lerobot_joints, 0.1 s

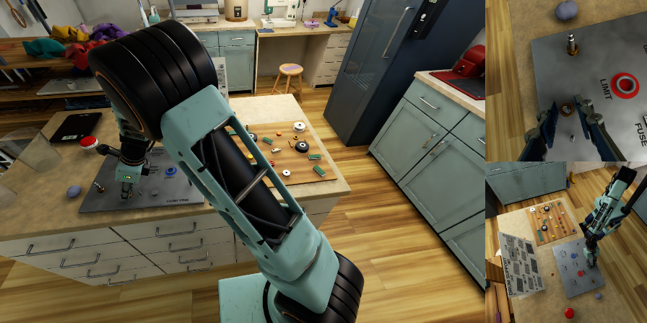R joints -47 38 -9 99 50 35 92, 424 463 41, 1 47 -88, 100 -2 0, 31. Torso joints 337. Base. Camera -2 123 611, 66 -10 -74, -15 -99 0
{"j1.pos": -47.4, "j2.pos": 37.7, "j3.pos": -9.4, "j4.pos": 98.7, "j5.pos": 50.2, "j6.pos": 34.8, "j7.pos": 92.0, "grip.pos": 22, "t1.pos": 336.6, "forward.pos": 0.0, "left.pos": 0.0, "turn_left.pos": 0.0}

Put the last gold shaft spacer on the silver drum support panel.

{"j1.pos": -47.8, "j2.pos": 36.8, "j3.pos": -10.0, "j4.pos": 98.7, "j5.pos": 49.5, "j6.pos": 35.6, "j7.pos": 92.9, "grip.pos": 23, "t1.pos": 336.7, "forward.pos": 0.0, "left.pos": 0.0, "turn_left.pos": 0.0}
